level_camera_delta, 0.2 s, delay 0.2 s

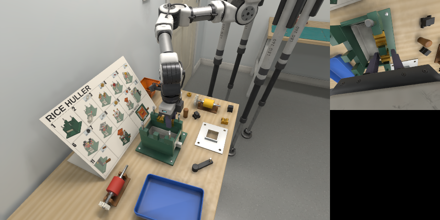R 12 514 467, 0 100 -1, 42 0 91, 34. Base. Camera 614, -2 69 72, 100 2 0

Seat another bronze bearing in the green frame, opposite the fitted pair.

R500470500500500500500 B500500500
